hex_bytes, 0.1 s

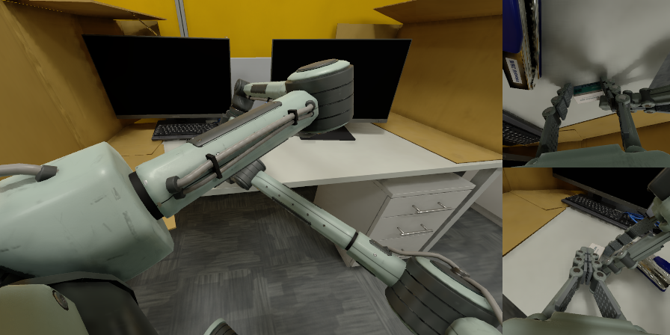R -130 329 532, -51 34 79, 84 0 55, 0. L -103 345 575, -37 93 -7, 18 0 -98, 56. Camera 1108, 0 56 83, 100 0 0

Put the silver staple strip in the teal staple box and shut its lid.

7F4803802800800800FFF8008008008008008008B5
